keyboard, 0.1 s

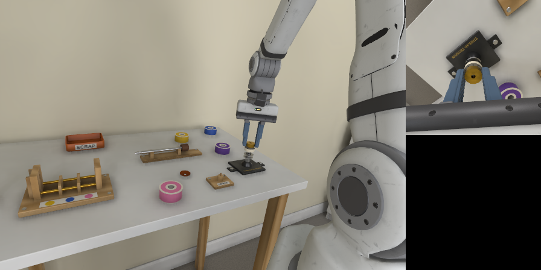R 168 238 636, 0 100 0, -99 0 10, 26. Base. Camera 324, 3 34 94, 100 -9 0

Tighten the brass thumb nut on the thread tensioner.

> e13 x26
